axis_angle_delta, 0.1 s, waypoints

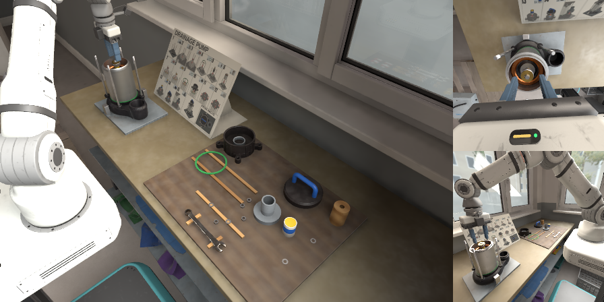R 488 489 243, 0 1 -100, 0 -100 -1, 45. Base. Camera 45 -650 809, 49 55 -68, 74 -67 -1

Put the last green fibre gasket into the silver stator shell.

position: 0.4 -3.5 1.1; rotation: -0.59 0.72 -0.38 0.1; gripper: 6.6
base: 0.0 0.0 0.0
